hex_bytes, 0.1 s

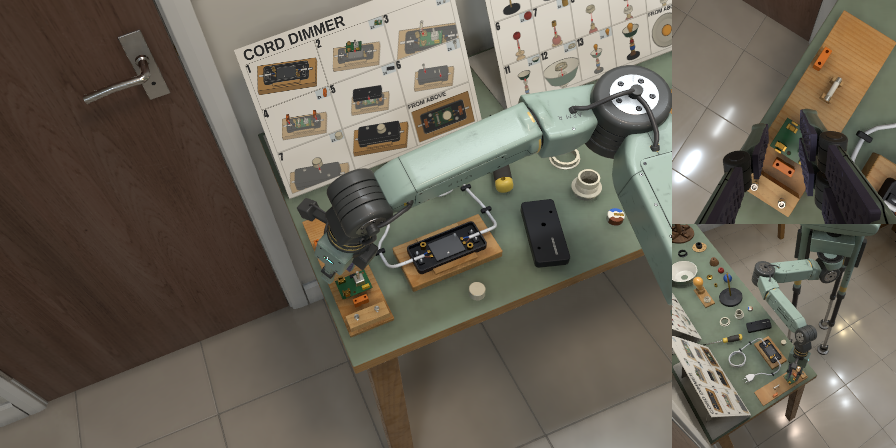R -133 875 548, -27 94 21, 61 0 79, 26. Base. Camera 966, -12 80 58, 99 15 0

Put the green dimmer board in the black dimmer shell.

7B0863821800800800C77800800800
